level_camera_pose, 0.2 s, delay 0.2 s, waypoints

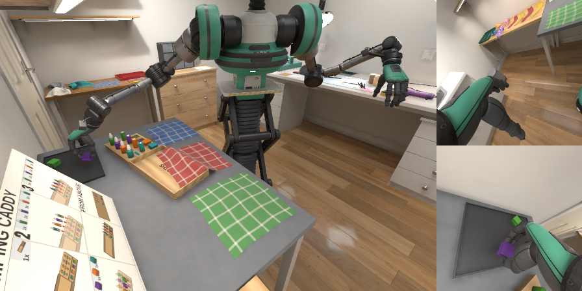R -541 447 680, -1 100 1, -100 -1 -6, 29, tips 15 26 124, 24 70 125, 6 70 125, -10 40 58, -21 40 53. L 687 290 833, 0 100 0, 17 0 99, 96, tips 15 12 123, 21 -106 124, 4 -106 125, -13 -107 122, -28 -104 102. Base. Camera 512, -1 52 85, 100 2 0
R365612420499600501400499494029t500500500i500500500m500500500r500500500l500500500 L672572458500600500517500599096t500500500i500500500m500500500r500500500l500500500 B500500500

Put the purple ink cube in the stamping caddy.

R375600434500600501400500494015t502517495i499491498m499492497r500501498l500501499 L672573458
